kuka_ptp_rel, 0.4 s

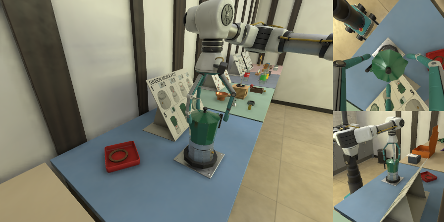R joints 100 31 -84 97 -85 98 -120, 500 -36 188, 0 0 -100, 99 13 0, 123, tips 0 -68 199, 59 34 200, -59 34 200. Torso joints 287. Camera 373 439 419, 46 -78 -41, -86 -51 0

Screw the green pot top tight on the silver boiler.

PTP_REL {A1 -1.83, A2 0.18, A3 -0.67, A4 0.63, A5 -1.72, A6 -1.41, A7 -4.80}
GRIP(124.1)
